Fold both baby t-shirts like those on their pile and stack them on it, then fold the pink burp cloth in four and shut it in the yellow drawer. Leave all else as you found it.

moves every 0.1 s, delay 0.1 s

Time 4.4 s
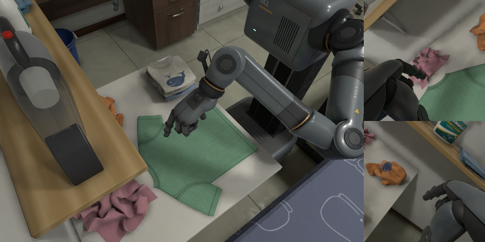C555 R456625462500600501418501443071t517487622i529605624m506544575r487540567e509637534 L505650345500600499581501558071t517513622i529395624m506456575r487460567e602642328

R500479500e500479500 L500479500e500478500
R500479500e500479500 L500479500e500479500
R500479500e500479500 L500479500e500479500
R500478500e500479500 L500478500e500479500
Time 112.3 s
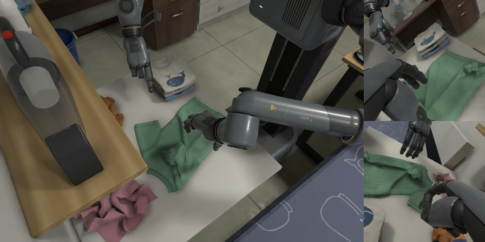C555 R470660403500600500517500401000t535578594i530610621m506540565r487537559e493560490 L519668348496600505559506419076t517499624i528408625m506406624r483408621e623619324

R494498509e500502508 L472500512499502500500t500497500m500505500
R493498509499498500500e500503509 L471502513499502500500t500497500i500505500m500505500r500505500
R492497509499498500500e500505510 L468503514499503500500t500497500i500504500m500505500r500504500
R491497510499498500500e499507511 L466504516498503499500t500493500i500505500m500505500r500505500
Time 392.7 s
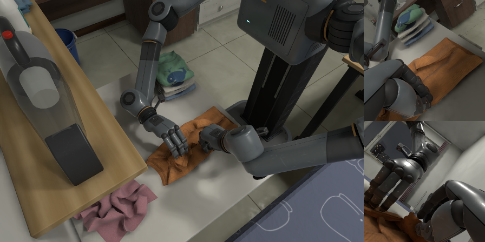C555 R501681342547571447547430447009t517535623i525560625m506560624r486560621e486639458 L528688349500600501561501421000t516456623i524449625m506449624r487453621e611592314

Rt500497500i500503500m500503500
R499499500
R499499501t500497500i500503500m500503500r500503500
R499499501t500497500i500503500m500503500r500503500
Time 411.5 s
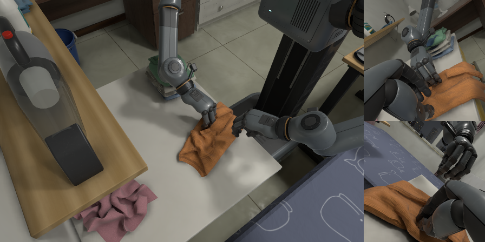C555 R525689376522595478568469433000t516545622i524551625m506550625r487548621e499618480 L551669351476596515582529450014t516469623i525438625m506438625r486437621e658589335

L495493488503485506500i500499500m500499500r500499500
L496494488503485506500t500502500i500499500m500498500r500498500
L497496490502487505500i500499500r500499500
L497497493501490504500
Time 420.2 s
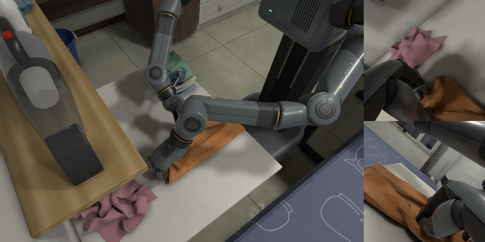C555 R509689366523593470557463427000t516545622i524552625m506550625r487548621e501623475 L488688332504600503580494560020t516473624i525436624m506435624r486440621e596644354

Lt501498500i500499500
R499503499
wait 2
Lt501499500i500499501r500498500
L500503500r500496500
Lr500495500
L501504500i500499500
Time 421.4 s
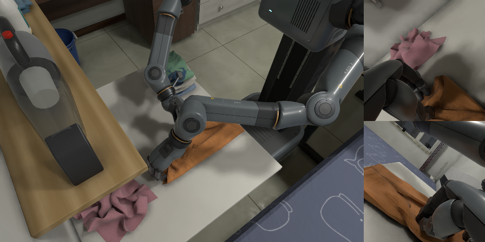C555 R509689366522593470557463427000t516545622i524552625m506550625r487548621e502624474 L487688332504600503580495560016t516470624i525437624m506437624r486438621e596644354

Lt502487496m500503499
Lt501489496i500505499m500503499
L500502500t501491497i500505499m500503499r500502500
hold
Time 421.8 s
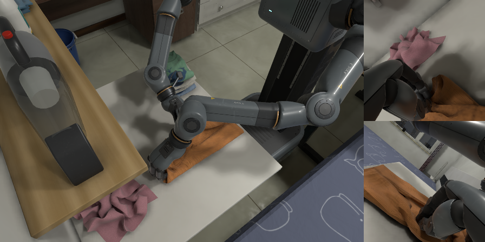C555 R509689366522593470557463426000t516546622i524552625m506550625r487548621e502624474 L488688332505600503580495560000t518457620i524445623m506440623r486442621e596644354

Ri499488495 L501501501m500503500r500502500e503498497
Lt501495498i500505498r500502500
Lt501494498i500506498m500502500r500502500
Lm500502499r500502500
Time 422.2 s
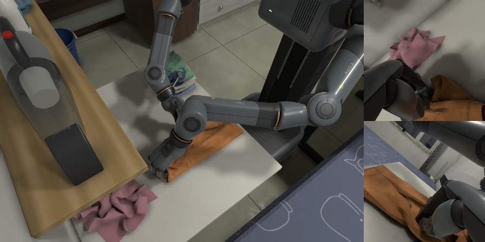C555 R509689366522593470557463426000t516546622i524552625m506550625r487548621e502623474 L488688332504600503580495560000t517454619i524445623m506443623r487444621e596643353

Lr500502500
Lt502494498i499507498m500502500
hold
hold
Lt502493497m500502499r500502499
Li499507497
hold
Lt502493498r500501500
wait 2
Lt502492497i499508497m500502500
L500499500500500501500
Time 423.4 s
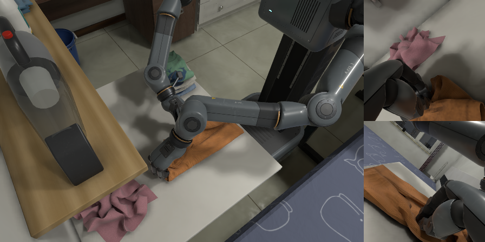C555 R509689366522593470557463426000t516546622i524552625m506550625r487548621e502623474 L488688332504600503580495560000t516454620i524446624m506445623r487448621e596643353

L501493501498500503500r500501500
L503486501496500505500
L504482503496500506500m500502499
L504481504496500506500
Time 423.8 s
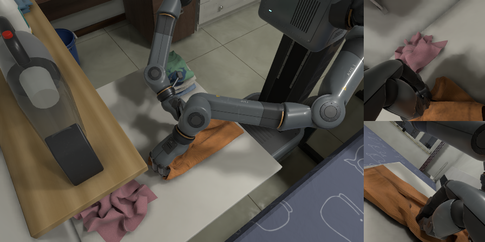C555 R509689366522593470557463427000t516546622i524552625m506550625r487548621e502623474 L489684333499600499580501560000t516453620i524446624m506446623r487448621e599644352

L505481504495500506500
L506481505495500507500
L508480507495500507500
L510480509495500507500t501506504i500501501m500502502r500504500
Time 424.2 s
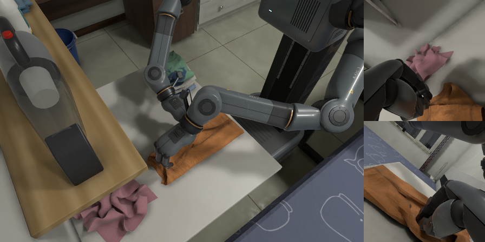C555 R509689366522593470557463427000t516546622i524552625m506550625r487548621e502623474 L491675335489599492579514559000t516453620i524446624m506446623r487449621e605646350

L511480510495500507500t501505504i500503501
L512481510495500507500i500503500m500501500r500499500
L513484510495500506500t501495498i499506498m500503498
L512487510496501505500t501491496i499507497m500504498
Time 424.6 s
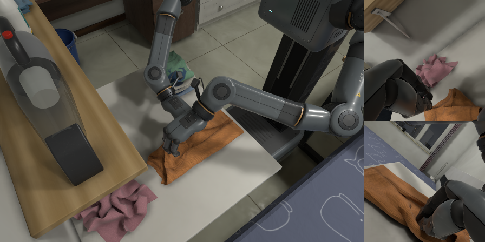C555 R509689366522593470557463427000t516546622i524552625m506550625r487548621e502623474 L496666339478596484577527558000t516458624i524447625m506447625r487450621e612649348

L507492506498500503500t501496499i500504499m500502500
L502498502
L499501500500500500500
Lt501497499i500503499
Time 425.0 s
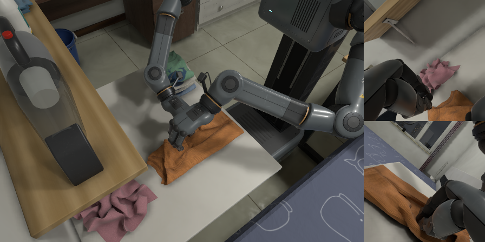C555 R509689366522593470557463427000t516546622i524552625m506550625r487548621e502623474 L498663341475595481576532557000t516458624i524447625m506448625r487448621e616650348

hold
R500500500
hold
hold
hold
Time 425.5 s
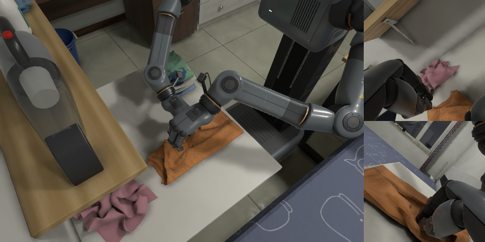C555 R509689366522593470557463426000t516546622i524552625m506550625r487548621e501623475 L498664341475595481576532556000t516458623i524447625m506448625r487448621e616650348

hold
hold
L500500500
Li500502499
Lt500497499
hold
L500500500i500503499m500502499
Lt501497499
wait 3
L495503497502500497500
L490506494504500495500t501498499i500502499m500501499
L488507493505501493500t500504500i500497500m500496500r500495500
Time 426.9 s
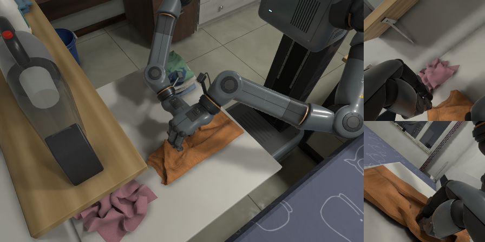C555 R509689366522593470557463426000t515546622i524552625m506550625r487548621e501623475 L498664340476596482577530557000t516458623i524447625m506449625r487448621e615650348

L489509493505501493500t500503500m500497500r500497500
L488509493505501493500t500509500i501492500m500492500r499492500
L488511492505501493500t500504500i500497500m500497500r500497500
L488512493505500493500t500507500i501494500m500493500r499493500
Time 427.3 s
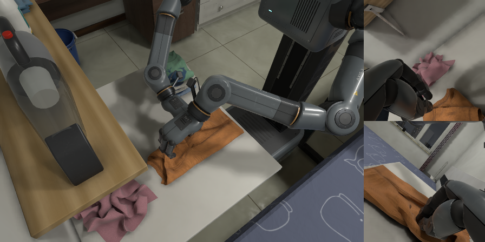C555 R509689366522593470557463426000t515546622i524552625m506550625r487548621e501623475 L493668338486599490580517558002t516462623i524443625m506445624r487444621e608647349

L489513494505500494500t500503500i500498500m500497500r500497500
L491513495504500494500t501507500i501493500m500492500r499492500
L493514495503501495500t501511500i501489500m500489500r499490500
L494515496503500496500r499491500
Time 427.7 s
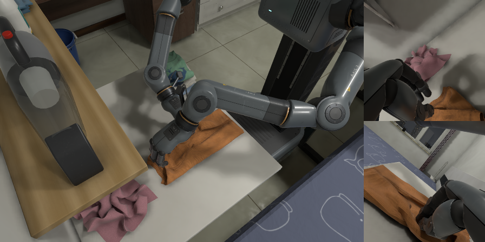C555 R509689366522593470557463426000t516546622i524552625m506550625r487548621e501623475 L488674335496600497581505558014t517469623i525438625m506438624r486437621e600644350

L495515498503500496500t500506500
L496515498502500497500
L497515498502500498500
L498516499502500498500
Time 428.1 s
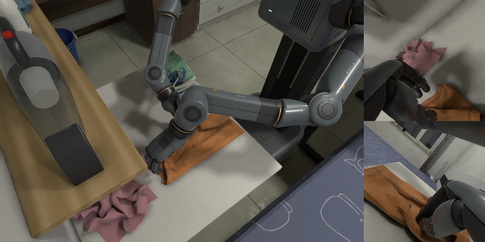C555 R509689366522593470557463426000t516546622i524552625m506550625r487548621e501623475 L486680334502600502582497558033t517478623i526428625m506429624r485428621e596642353

L498515499501500498500
L498514500
L499512500500500499500
L500508500
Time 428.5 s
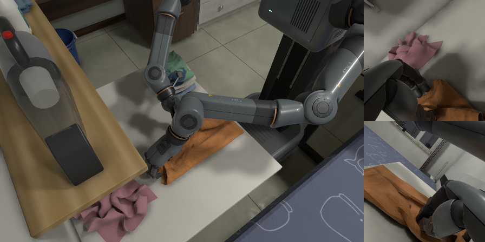C555 R509689366522593470557463426000t516546622i524552625m506550625r487548621e501623475 L485686334505600504581494558034t517478623i526428625m506428624r485428621e594643355

hold
hold
L501504501t500498500i500502500m500501500r500502500
L502504501t500493499i500503500r500505500
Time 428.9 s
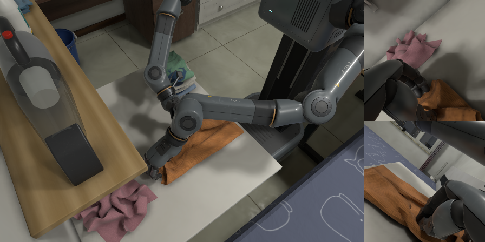C555 R509689366522593470557463426000t515546622i524552625m506550625r487548621e501623474 L485687334505600503581494558034t517479623i526429624m506429624r485428621e594643355

L503504501t501485497i499507498m500503499
L503504501t502478494i499511497m500506498r500504500
L503503501t502480494i499511497m500506498
L502502501m500505500r500503500
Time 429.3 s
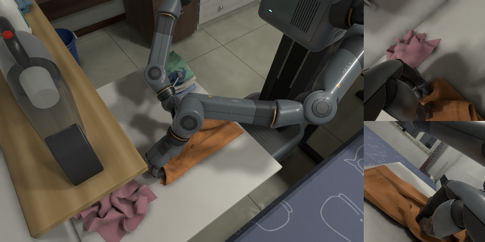C555 R509689366522593470557463426000t515546622i524552625m506550625r487548621e501623475 L486688334505600504581494558010t518462620i525438622m506433623r486434621e594644355

L502500501t501493498i500505499m500504500r500504500
L502500501i500505499m500504500
L502501501t501494499i500506499m500504500r500504500
L502500502t501493498i499507499r500503500
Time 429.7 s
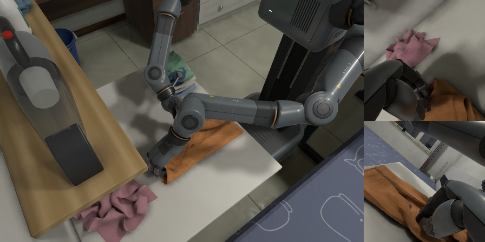C555 R509689366522593470557463426000t516546622i524552625m506550625r487548621e501623475 L487688335506600504581493558000t518456618i525441622m506438622r486437621e595644355

L502500502t501492498m500503500r500503500
L502501501t501491497i499509498m500504499r500503500
L502501501t501490496i499510497m500505499r500504500
L502501501
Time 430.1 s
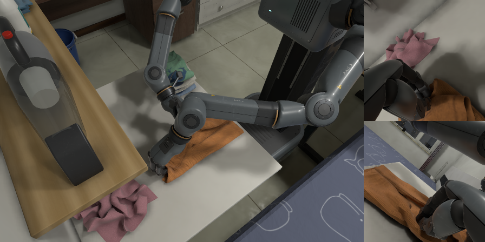C555 R509689366522593470557463426000t516546622i524552625m506550625r487548621e501623475 L488688335505600504581494558000t518456620i525441624m506441623r486441621e596645354

Lt501489496i499510497
Lm500504499r500502500
Lt501488495i499511496m500505498
L501502500t502487495r500502500
Li499511496
hold
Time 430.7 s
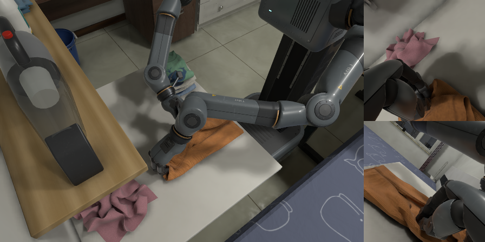C555 R509689366522593470557463426000t516546622i524552625m506550625r487548621e501623475 L488688336505600504581494558000t518456620i525442624m506442623r487445621e597645354

Li499512496r500501500
Lm500506498
Lt502487494
Lt502486494i499512495r500501500
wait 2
L501498501500500501500
L501493501499500502500
L501489500498500502500e505497494
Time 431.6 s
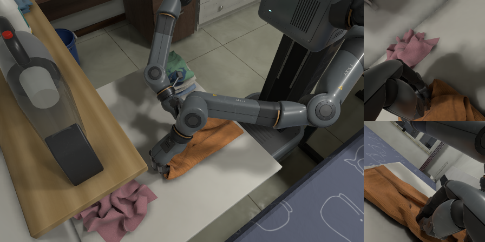C555 R509689366522593470557463426000t516546622i524552625m506550625r487548621e501623475 L488688336505600504581494558000t517456621i524443624m506443624r487447621e597645354

L501487501498500503500i499512496
L501488501498500503500
L502489501498500503500r500501500
L502489501497500504500t503485494m500506498
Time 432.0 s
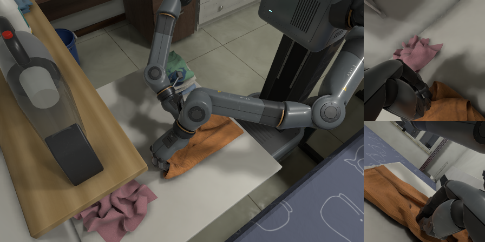C555 R509689366522593470557463426000t516546622i524552625m506550625r487548621e501623475 L489682336500600500581500558000t517456621i524444624m506443623r487447621e600645352

L503489503497500504500
L504490503497500504500i499512495
L503492503497500504500t503484493r500501500
L503494502498500504500
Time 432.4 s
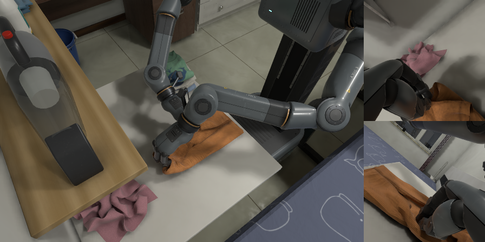C555 R509689366522593470557463426000t516546622i524552625m506550625r487548621e501623475 L490678337495600496581507558000t516456621i524444624m506444624r487448621e603646351

L503495502498500503500
L502496501
L501499501
hold
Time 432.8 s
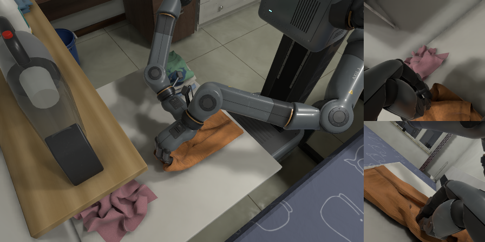C555 R509689366522593470557463426000t516546622i524552625m506550625r487548621e501623475 L491676337490599493581512558000t516456621i524445624m506444624r487448621e606647350

hold
hold
L503494502499500502500
L506488504497500504500
L509485505496500505500
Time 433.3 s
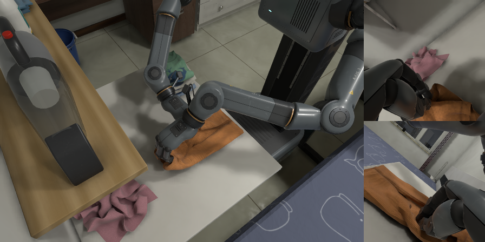C555 R509689366522593470557463426000t516546622i524552625m506550625r487548621e501623475 L492674338488599492581514558000t516456621i524445624m506444624r487448621e606648350

L510484506496500506500
L511485508496500506500
L512485509495500506500
L514486510495500507500
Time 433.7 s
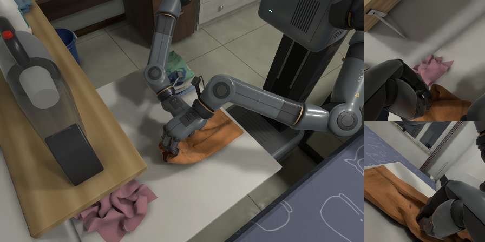C555 R509689366522593470557463426000t516546622i524552625m506550625r487548621e501623475 L495668341481597487579523556000t516456621i524445624m506444624r487448621e612649349

L516487511495500507500
L517488512495500507500e519504498
L517490513495500507500
L517492513496500507500
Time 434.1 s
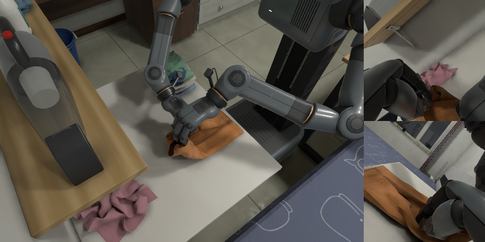C555 R509689366522593470557463426000t516546622i524552625m506550625r487548621e501623475 L503661346469593478575538554000t516456621i524445624m506444624r487448621e620652348

L517494513496500506500
L517495513496500505500
L516497512497500504500
L514497511497500504500
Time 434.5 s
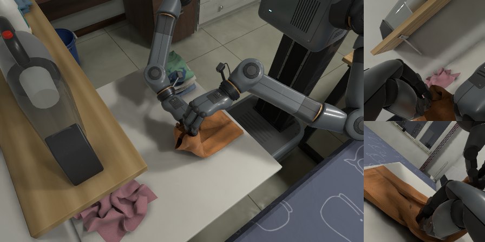C555 R509689366522593470557463426000t515546622i524552625m506550625r487548621e501623475 L509659351462588473572547551000t516456621i524445624m506444624r487448621e628655350

L512498509498500503500
L508499505m500507497
hold
L500500500500500500500
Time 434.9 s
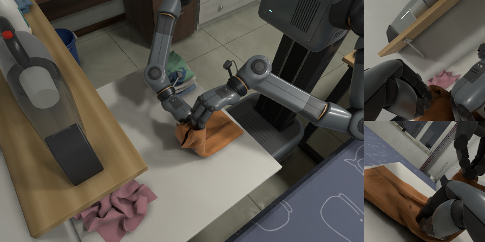C555 R509689366522593470557463426000t515546622i524552625m506550625r487548621e501623475 L514658354458586471570551550000t517455621i524447623m506443624r487449621e633657351

hold
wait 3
R501497501
R503493504
R503490506 L501500501
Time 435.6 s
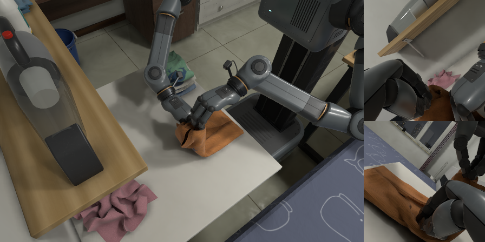C555 R509688366522593470557463426000t516546622i524552625m506550625r487548621e501623475 L514658354458586471570551550000t517455621i524447623m506443624r487449621e633657351

R502489506
R500489507 L502500501
R498490510 L502500502499500500500e502498498
R495490515501500501500 L504500503499500501500e504499498
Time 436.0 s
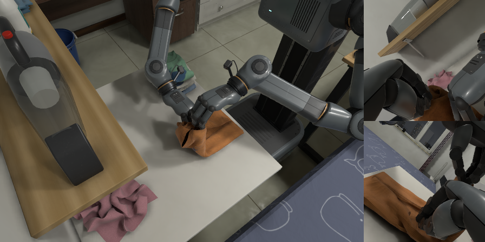C555 R510684369522593470557463426000t516546622i524552625m506550625r487548621e500620479 L514658355458586471570551550000t517455621i524447623m506443624r487449621e633657351

R492490519502500501500t503511496i499489496m500495497 L507500505499500502500e507501501
R489489522503500502500t503512495 L510501507498500503500e510503503
R488489522503500502500 L511502509498500503500e512503504
R489488518503500502500t502508497i499492497m500497498r500502500 L512503509498500503500e512503504
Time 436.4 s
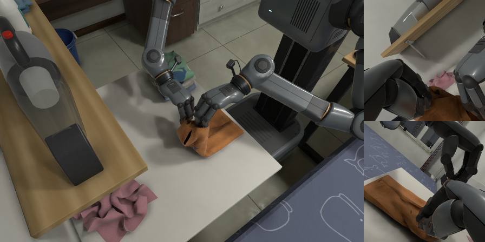C555 R506680376520594472557466425000t516545622i524552625m506550625r487548621e498615486 L517658357456584469568554549000t517455621i524447623m506443624r487449621e636657351

R490487513504499502500t502500500i500498499m500501499r500504500 L512503509497500504500
R490485508504499503500t501491501i501508500m500508500r499506499 L513504510497500504500
R488483504504500503500t500494501i500504500m500504500r500505500 L515506511497500504500
R487482501505500503500t500490501i501506499m500507500r499508500 L516508512497500505500
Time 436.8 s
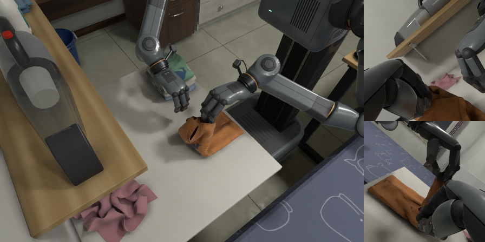C555 R501674382517596477558472424000t516543622i524554625m506553625r487551621e497608490 L522660361451580465565560546000t517455621i524447623m506443624r487449621e642659353

R486483499505500504500t500495501i500502500m500503500r500505500 L516510513496500506500
R487484497504500503500t501494501i500504500m500505500r499507500 L515511512496500505500e518501506
R487486496504500503500t501498500i500502500m500502500r500503500 L515511511497500505500e516500505
R489490495503500502500t500497500i500503500m500503500r500504500 L513511510497500505500e514500505
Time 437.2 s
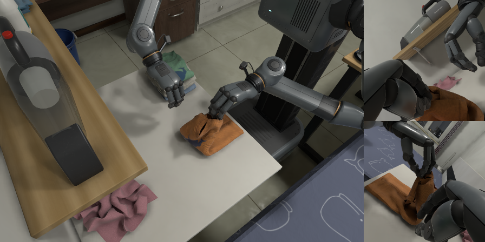C555 R496667383512598483560479423008t516535624i525559625m506559625r486558621e497601487 L528663365446575462561566543000t517455621i524447623m506443624r487449621e650660357

R492493495502500501500t500499500i500501500m500501500r500501500 L511512509497500504500
R494495495501500501500t500497500i500502500m500503500r500503500 L509512508497500503500
R495495495501500502500m500502500r500502500 L508513507498500503500
R495496494i500502500m500502500r500502500 L508514506498500503500
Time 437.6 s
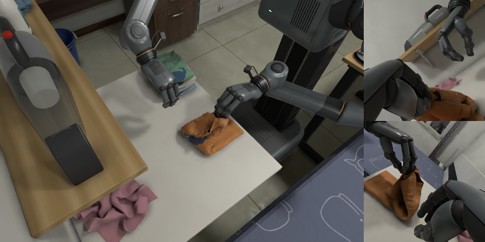C555 R491663381510599487560484422014t517532624i525562625m506562625r486562621e497599483 L533668370441569458556573540000t517455621i524447623m506443624r487449621e656660359

R495497494501500501500t500498500i500502500m500502500 L508513505498500503500
R497498494r500501500 L506513505498500503500
R498499494501500500500i500501500r500501500 L505513504498500503500
R498499494 L505514504499500502500
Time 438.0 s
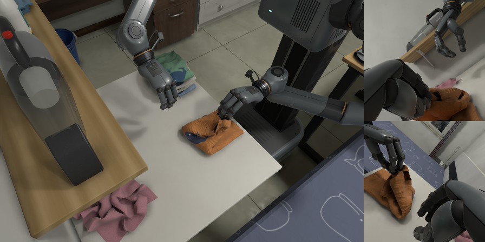C555 R489662378508599488560486422019t517529624i525564625m506565625r486564621e498598480 L536674372438564456552577537000t517455621i524447623m506443624r487449621e659661361

R499499494 L504512503499500502500
R500499496 L502507502
hold
hold
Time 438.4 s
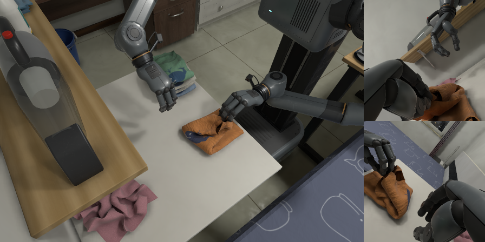C555 R489662376508599489560486421019t517529624i525565625m506565625r486565621e498599477 L538678373436561454550579536000t517455621i524447623m506443624r487449621e660661362

hold
hold
L501503501
L503506502
L503506502
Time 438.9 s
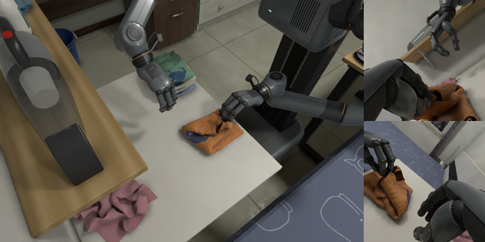C555 R489661376508599489560486421019t517529624i525565625m506565625r486565621e498599477 L538679374436562454550579536000t517455621i524447623m506443624r487449621e661661362

L503504502
L502503501t502490496i500506498m500505498r500499500
Lt501502500i500499500m500500499r499495500
Lt500510502i501494501m500497500r499493500
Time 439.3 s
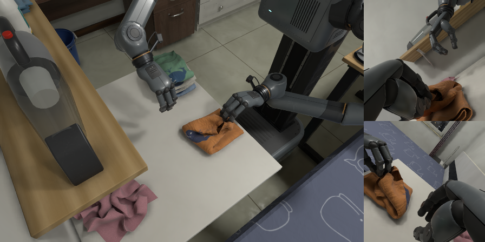C555 R489661376508599489560486421019t517529624i525565625m506565625r486565621e498599477 L539681374436562454550579536000t517455621i524447623m506443624r487448621e661661363

Lt500511503r499493500
Lt500509502
Lt500506501i500496500m500497500r500496500
Lt500505500i500495500m500496500r500496500
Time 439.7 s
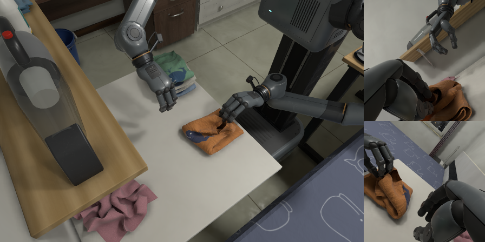C555 R489662376508599489560486421019t517529624i525565625m506565625r486565621e498599477 L539681374436562455550579536008t517465623i525441624m506440624r486441621e661661362

L500499500
Lr500498500e498498497
Lt500503500i500497500m500497500r500497500
Lr500497500
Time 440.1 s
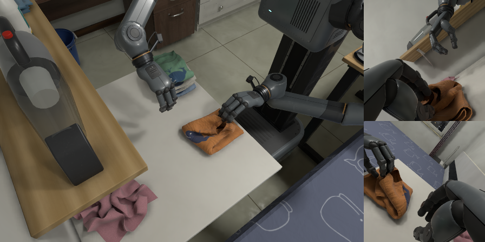C555 R489661376508599489560486421019t517529624i525565625m506565625r486565621e498599477 L539681374436562455550579536017t517470623i525436624m506437624r486437621e661661362

L501499501t500503500i500497500m500497500r500497500
L503497502r500498500
L505496504t500502500i500498500m500498500r500498500
L507494505
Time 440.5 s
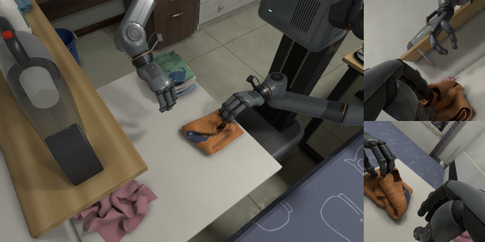C555 R489662376508599489560486421019t517529624i525565625m506565625r486565621e498599477 L540681375436562455550579536023t517473623i525433624m506433624r486433621e661661362

L509493506
L509492506
L508491506
L507490504500500499500
